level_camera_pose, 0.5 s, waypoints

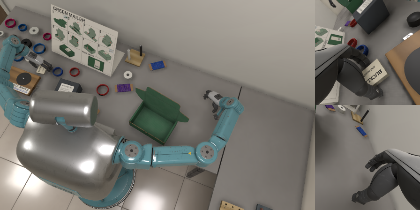R 356 1245 497, 0 100 0, -42 0 91, 72, tips 15 3 125, 21 90 126, 4 91 125. L -630 1366 760, 0 100 0, -97 0 24, 72, tips 15 -3 124, 21 -90 126, 4 -90 125. Base. Camera 1381, 5 93 36, 100 -5 0
R589811374500600500458500591072t500500500i500500500m500500500 L343841440500600500403500524072t500500500i500500500m500500500 B500500500

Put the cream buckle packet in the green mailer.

L342841440500600500403500524062t500494500i500504500m500505500
